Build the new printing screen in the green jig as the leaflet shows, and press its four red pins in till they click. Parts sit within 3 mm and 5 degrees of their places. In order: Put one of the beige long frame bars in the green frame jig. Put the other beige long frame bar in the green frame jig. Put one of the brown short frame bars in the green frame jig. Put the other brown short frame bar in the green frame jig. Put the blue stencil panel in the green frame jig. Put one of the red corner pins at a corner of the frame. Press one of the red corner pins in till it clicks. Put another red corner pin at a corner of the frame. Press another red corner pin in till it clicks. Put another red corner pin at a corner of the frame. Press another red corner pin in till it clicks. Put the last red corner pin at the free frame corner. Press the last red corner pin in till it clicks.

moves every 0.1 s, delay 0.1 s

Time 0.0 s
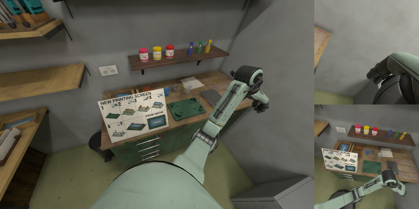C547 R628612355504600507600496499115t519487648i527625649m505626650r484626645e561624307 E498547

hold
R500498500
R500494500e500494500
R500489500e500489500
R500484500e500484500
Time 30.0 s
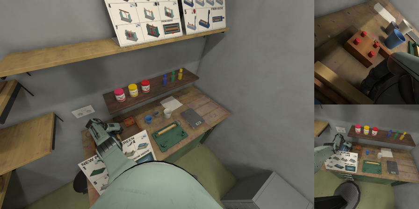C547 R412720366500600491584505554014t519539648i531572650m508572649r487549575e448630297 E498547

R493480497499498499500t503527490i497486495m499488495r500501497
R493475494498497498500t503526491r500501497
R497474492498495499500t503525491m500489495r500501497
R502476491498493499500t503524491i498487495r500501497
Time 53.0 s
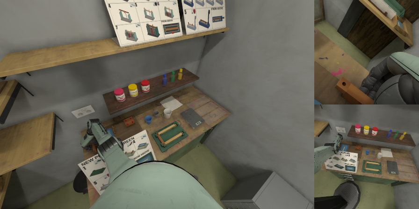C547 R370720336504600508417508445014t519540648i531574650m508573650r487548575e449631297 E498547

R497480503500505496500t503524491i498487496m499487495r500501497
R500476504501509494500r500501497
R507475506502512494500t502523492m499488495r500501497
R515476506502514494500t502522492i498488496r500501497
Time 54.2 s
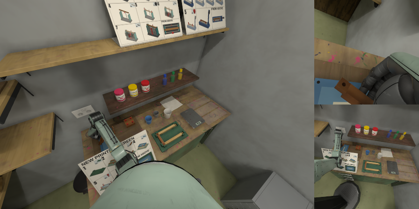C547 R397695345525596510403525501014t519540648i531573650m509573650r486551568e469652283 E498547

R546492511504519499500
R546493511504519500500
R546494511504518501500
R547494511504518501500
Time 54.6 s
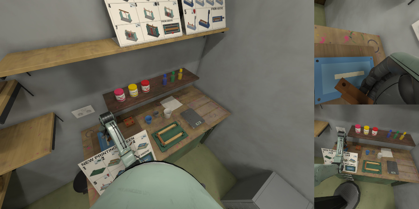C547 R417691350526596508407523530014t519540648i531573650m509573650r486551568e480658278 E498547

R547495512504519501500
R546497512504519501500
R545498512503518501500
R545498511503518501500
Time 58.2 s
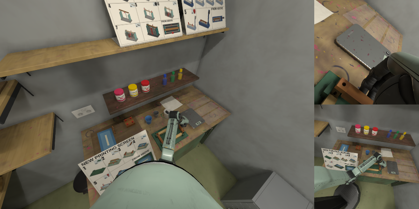C547 R555710380495600492585509553014t519540648i531573650m509573650r486551568e515660282 E498547

R498510498503499498500
R499511498504500499500
R500509499503500501500
R502506499501500501500
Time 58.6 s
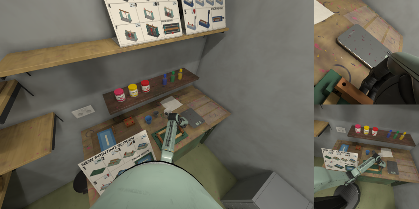C547 R555712380496600494584506554014t519540648i531573650m509573650r486551568e514661279 E498547

R502504499499500499500
R501505500496500498500
R499505501495500497500
R499503502
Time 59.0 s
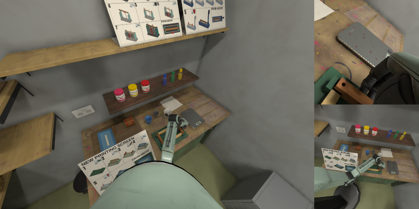C547 R555715379497600493584506553014t520539648i531573650m509573650r486551568e514661280 E498547

R499502502500500500500
R500502501
R500504500
R500506500501500500500
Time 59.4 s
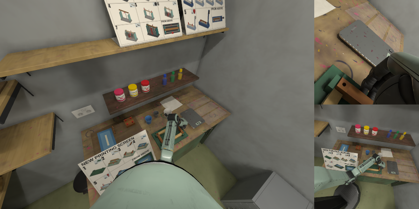C547 R555717380498600491584506553014t519539648i531573650m509573650r486551568e514660281 E498547

R500507500
R500504500
hold
hold
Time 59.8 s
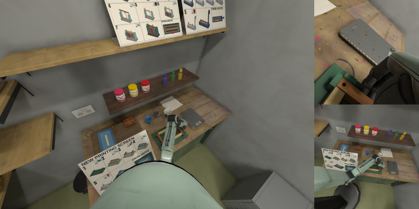C547 R555719380498600492584506553014t519539648i531573649m509573650r486551568e514660280 E498547

R500501500t501511497i499495498m499494497
Rt500499500i500499500m500499500
Ri500501500m500501500
hold
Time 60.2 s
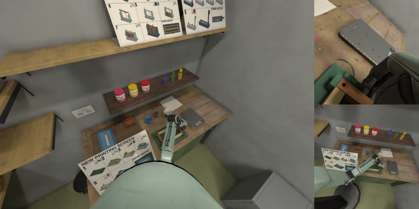C547 R555719380498600492584506553017t519537649i531573650m509573650r486551568e514660280 E498547

Rt500500499i500501500m500501500
Ri500501500m500501500
Rt500496500i500505500m500506500r500500501
Rt500491500i500510500m500510499r500498506
Rt500488500i500512500m500511500r500499506
Rt500488500i500512500m500511500r500499506
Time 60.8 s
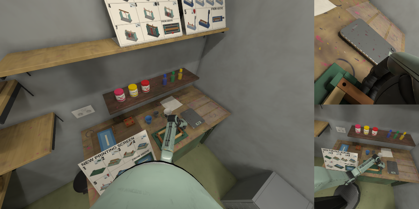C547 R555719380498600492584506553026t519533648i531579650m509579650r487551569e514660280 E498547

Rt500489500i500511500m499510500r500499506
Rt500490500i500511500m499511500r500499505
Rt500489500i500511500m500511500r500499504
Rt500489500i500511500m500511500
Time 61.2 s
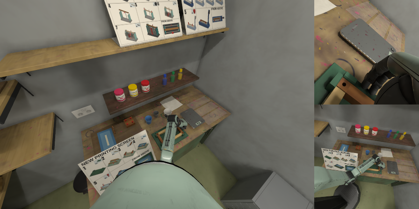C547 R555719380498600492584506553055t519519648i531594650m508593650r487549577e514660280 E498547

Rt501488500i500511500m500511500
Rt501489500i500511500m500511500r500500501
Rt500489500i500511500m500511500
Rt500489500i500511500m500511500
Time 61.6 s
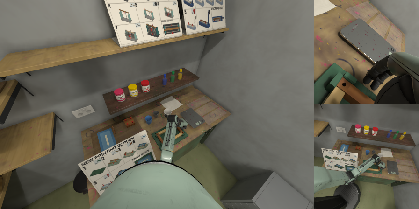C547 R555719380498600492584506553079t519507648i531606650m508605650r487548579e514660280 E498547

Rt500489500i500510500m500511500
Ri500506500m500507500
hold
hold
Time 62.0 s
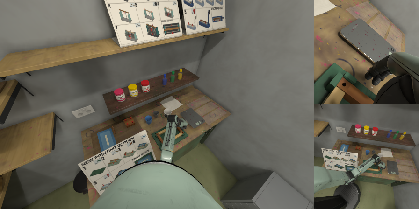C547 R555719380498600492584506553109t519492648i531621650m508620650r487549580e514660280 E498547

R499496500
R499490500
R494483500500500501500
R485478499502500503500
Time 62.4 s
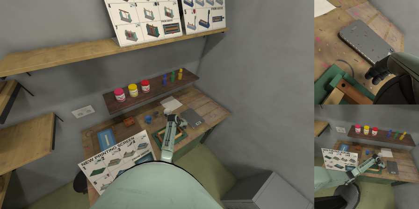C547 R555717380498600492584506553110t520492648i531621650m508620650r487549580e514660280 E498547

R473476498503499505500
R460476497503499506500
R453476496504499506500
R450478495504499505500
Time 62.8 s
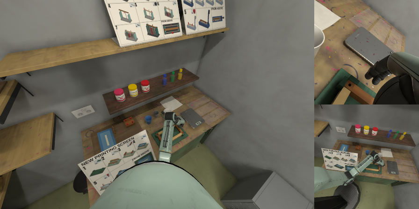C547 R543707379492600496584509554110t520492648i531621650m508620650r487549580e511662277 E498547

R450480495503498505500
R449482495503498506500
R449482494503499506500
R449483494502499505500
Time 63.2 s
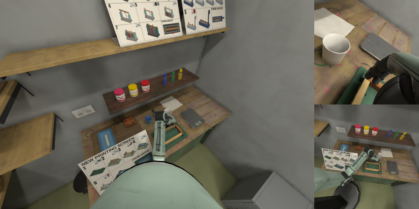C547 R521697376485599502582511557110t520492648i531621650m508620650r487549580e506664272 E498547

R448484494502498504500
R447485494502498504500
R447487493502499504500
R447488493502499503500
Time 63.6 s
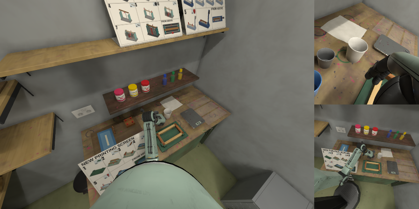C547 R501691373480598505580513558110t520492648i531621650m508620650r487549580e501664270 E498547

R447489493501499503500
R446491493501499503500
R446493493
R446495493500499502500
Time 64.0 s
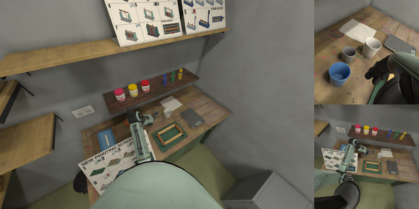C547 R475685370476597509579514560110t520492648i531621650m508620650r487549580e495663270 E498547

R446496493
R446498491499500501500
R446501491499500500500
R446503491498500499500
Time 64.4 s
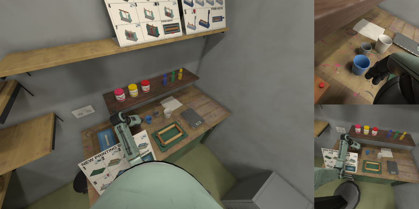C547 R454684366475596509579515560110t520492648i531621650m508620650r487549580e486661273 E498547

R446506491497500499500
R447509491497500499500
R448513491497501498500
R449516491496501498500
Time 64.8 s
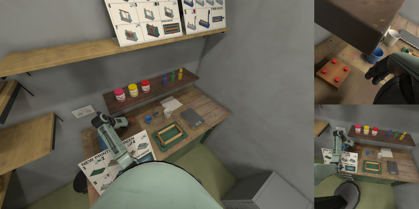C547 R428687361478597506580515559110t520492648i531621650m508620650r487549580e474657277 E498547

R453519491495501498500
R458521491495501497500
R463523491496501497500
R471523492496501497500
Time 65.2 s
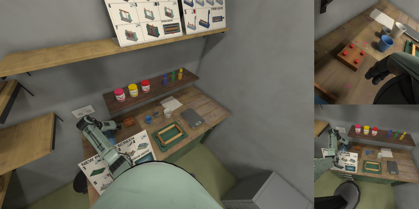C547 R407695356483599500582514556110t520492648i531621650m508620650r487549580e460648281 E498547

R477523494496501498500
R480522494497502498500
R485524493497501498500
R491525493498500499500
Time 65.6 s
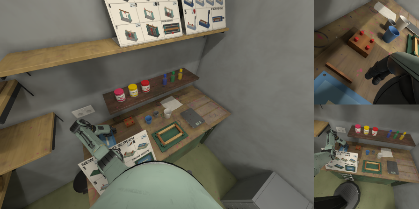C547 R396706352488599494584513553110t520492648i531621650m508620650r487549580e449639285 E498547

R496518495499500500500
R499507498
R501500500500500500500
hold
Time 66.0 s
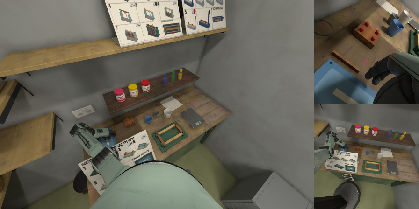C547 R393713350489599492584513553110t520492648i531621650m508620650r487549580e445636286 E498547

hold
Ri499500500m500497500
Rt500499500i496502500m498474496
R500500500t500497499i492503499m498450478
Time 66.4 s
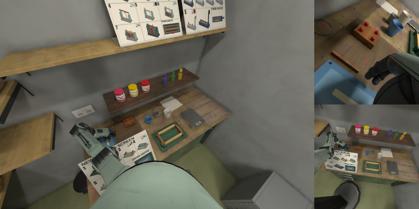C547 R393713350490599492584513553110t520492648i531621650m508620650r487549580e445636286 E498547

Rt500496499i492503499m499440452
Ri492501499m501458447
Rm502482462
Rt500499500i498502499m501496484
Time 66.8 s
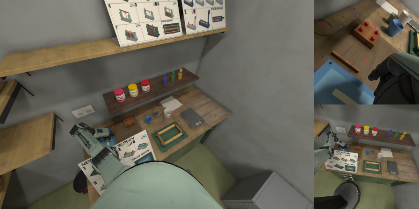C547 R393713350490599492584513553083t519488648i522623649m507556606r487549580e445636286 E498547

Rm500499495
hold
Ri500499500m500500499
R500505500t500504501i499497501
R501514500t500505501i499496501
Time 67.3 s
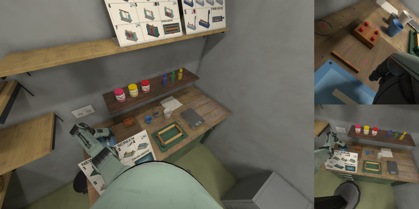C547 R393713350490599492584513553081t519487647i520623649m507552590r487549580e445636286 E498547

R501516500t500516504i500487503m500500497r500500497
R501513500t500502501i500501500m500500501r500499500
R500508500t500499500m500500501r500500501
R500506500i500508498r500500502
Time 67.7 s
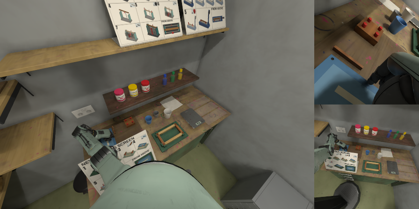C547 R394719350490599492584513553066t519497650i519613652m508552588r487548578e443634287 E498547

Rt500495499i500506499
R501504499
Rt501497499i501503499
hold
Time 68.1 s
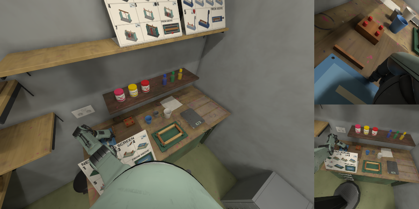C547 R393720351489599493584513553076t519492649i519621650m508552590r487548580e443633288 E498547

Rt501503501i501497501m500500499r500500499
Rt500508502i500493502m500500498r500500498
Rt500509502i500493502m500500497r500500497
Rm500500497
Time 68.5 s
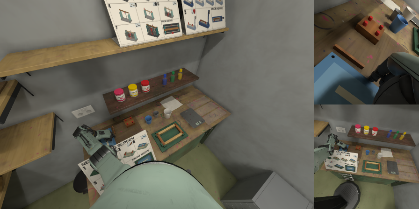C547 R394721351490599493584513553076t519491649i520620650m508553589r487548579e443633288 E498547

Ri500494501r500500498
Rt501505501i500494501m500500498
Rt501506501i500493501r500501498
Rt501508501i500491502m500500498
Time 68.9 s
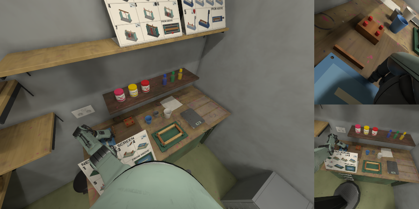C547 R394720351490599493584513553070t519496650i520618650m508553586r487548577e443633288 E498547

Rt500507501i500490502
Rt500507501i500489502r500500499
Rt501507501i501489502m500500499r500500499
Rt501506501i501489502
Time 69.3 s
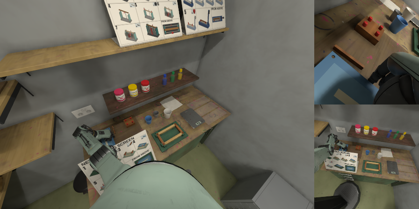C547 R394720351490599493584512553061t519503651i519614651m508553584r487549575e443633288 E498547

Rt501507500i501488501m500500499r500500499
Rt501507500i501488501m500500499r500500499
Rt501508500i501488501
R500502499t501509500i501488501m500500499r500500499
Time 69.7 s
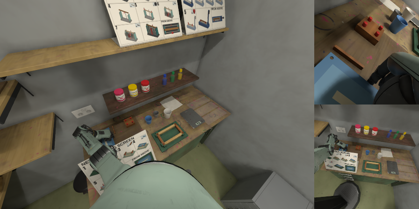C547 R394720351490599493584513553055t519506651i520609652m508553583r487549574e443633288 E498547

R501500500t501510500i501487500m500500499
R501499500t501510500i501487500m500500498r500501499
R502497500t501511499i501489499r500501499
R503494500499499499500t501512499i500489499
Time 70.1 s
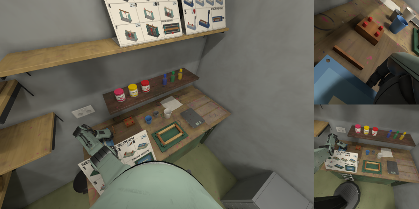C547 R394720351489599492584513553044t519513651i521599652m508553582r487550573e444634287 E498547

R503492499498499498500t501512498i501489498r500500499
R503492494495498495500t501529492i502471492m500500499r500500499
R502491487492496492500t499502499i498498499m500500509r500498508
R501493486492496493500r500498508
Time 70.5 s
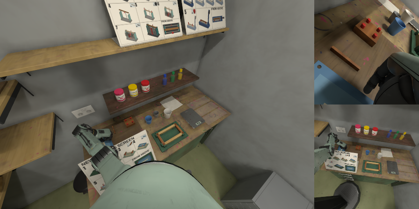C547 R395717349493599488583512554018t521530648i522581650m508553581r487550572e444634288 E498547

R501497492m500498505r500499506
Rm500501503r500500502
hold
Ri500501500m500501502
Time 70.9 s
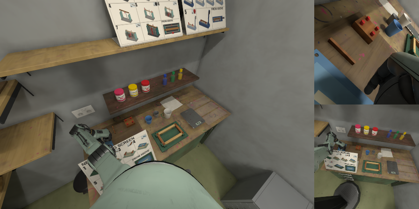C547 R396715345500598481582511556023t519526649i519586650m508551588r487548579e442632288 E498547

R500500500t500494501i500508500m500501504
Rt500474501i500527497m499510521r499502513
Rt500452493i500546489m497546543r497521541
Rt500441479i507555479m493587537r496571553
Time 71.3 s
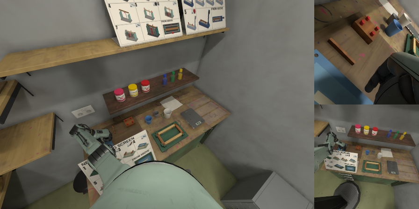C547 R396715345500598481582511556030t519523649i519591650m508553592r487548580e442632288 E498547

Rt499455478i508539482m496586516r495596533
Rt499475483i507521488m503561495r500588501
Rt500489490i503510493m503525492
Rm503511496r502517491
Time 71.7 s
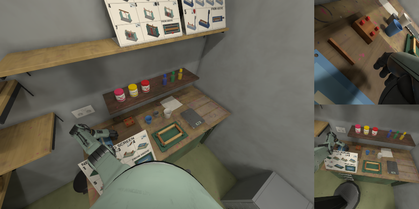C547 R396715345500598481582511556115t519463634i526648631m502639633r482626635e442632288 E498547

Rt501499498m501504498
Rt500501500i500499501m500500501r500500501
R495501498504500501500t500505503i500494505m500495505r500496505
R490502496509500501500t500508508i500491509m500491509r500492508
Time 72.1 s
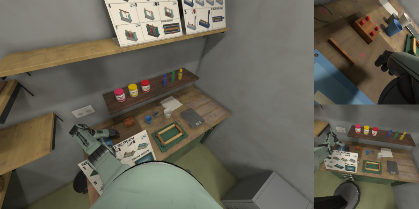C547 R396715345500598481582511556115t519457626i527655626m505655627r484656623e442632288 E498547

R488503494512500501500t500511510i500489510m500489510r500490509
R488504494512500501500t500512510i500489510m500488510r500489509
R488504495511499501500t500511507i500494505m500494504r500489509
R488503496511499501500t500508505i500494504m500494504r500495504
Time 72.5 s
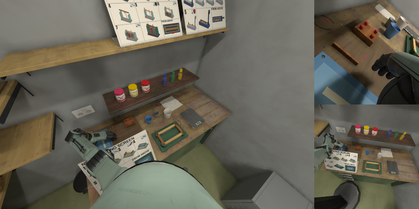C547 R391716344498600497582503557115t519468636i527643637m505644639r484645633e441634282 E498547

R492502498507500501500i500495503m500496503r500495503
Rt500499500i500495502m500497501r500498501
R500500500t500490494i500499501m500499501
Rt500494496i500500501m500499500
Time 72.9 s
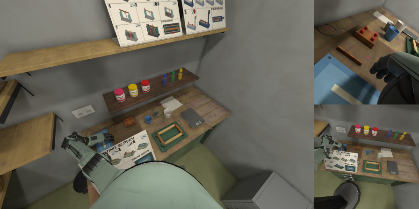C547 R388717343497600507582498558115t519476641i527636642m505637643r484638638e439634279 E498547

Rt500501499i500501500
Rt500504501
Rt500504503
R500503500501500500500t500506503i500496501m500499500
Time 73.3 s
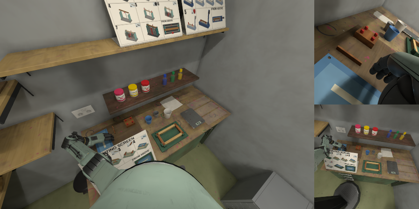C547 R388717343497600507582499558115t520473639i527637642m505637643r484638639e439635279 E498547

R501509500t500515505i500490503m500495501
R501513500t500501500i500501500m500500501
R500511501500500501500t500501501i500502500m500501500
R500507500t500506503i500499501m500499501
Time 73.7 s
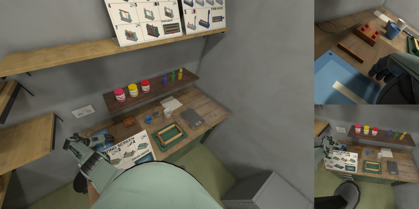C547 R388721343497600508582498558115t519483643i527630644m505634643r484638639e438633280 E498547

R500503500t500497499i500502499m500501500
hold
hold
hold
